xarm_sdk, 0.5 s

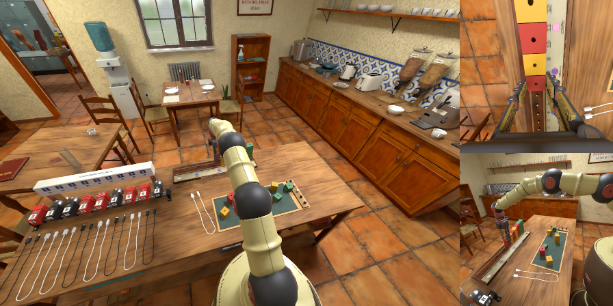R 773 -307 110, 0 0 -100, -92 39 0, 39. Base. Camera 47 136 947, 57 -45 -69, -61 -79 0
arm.set_servo_cartesian([773.0, -307.0, 109.6, -179.8, -0.2, -113.2])
arm.set_gripper_position(252)
base.move(0.0, 0.0, 0.0)

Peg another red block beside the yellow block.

arm.set_servo_cartesian([772.7, -306.8, 108.6, -179.9, -0.1, -113.2])
arm.set_gripper_position(375)
base.move(0.1, 0.1, 0.0)
